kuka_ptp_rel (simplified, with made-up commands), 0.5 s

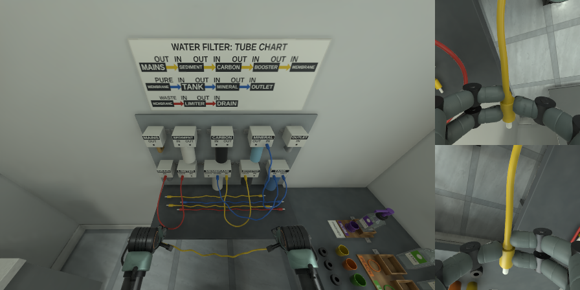R joints -23 2 119 -8 -85 -20, 333 -284 112, 19 -17 -97, 93 36 12, 6, tips 0 -13 129, 12 10 130, -12 11 131. L joints -24 -3 121 -11 -82 -21, 339 265 117, 24 15 -96, -92 35 -18, 6, tips 0 13 129, 12 -10 130, -12 -11 131. Torso joints 891. Base. Head 0 41. Camera 134 1 862, 76 0 -65, 0 -100 0

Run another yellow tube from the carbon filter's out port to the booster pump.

R: PTP_REL {A1 2.18, A2 17.26, A3 4.95, A4 18.33, A5 -3.88, A6 -9.28}
R: GRIP(0.0)
R: SET_thumb({thumb_x 0.0, thumb_y -4.8, thumb_z 6.1})
R: SET_index({index_x 0.0, index_y 4.1, index_z 3.5})
R: SET_middle({middle_x 0.0, middle_y 4.5, middle_z 3.7})
L: PTP_REL {A1 2.82, A2 -1.92, A3 8.48, A4 11.00, A5 -1.08, A6 -16.20}
L: GRIP(0.5)
L: SET_thumb({thumb_x 0.0, thumb_y 3.9, thumb_z 5.1})
L: SET_index({index_x 0.0, index_y -3.8, index_z 3.4})
L: SET_middle({middle_x 0.0, middle_y -3.9, middle_z 3.6})
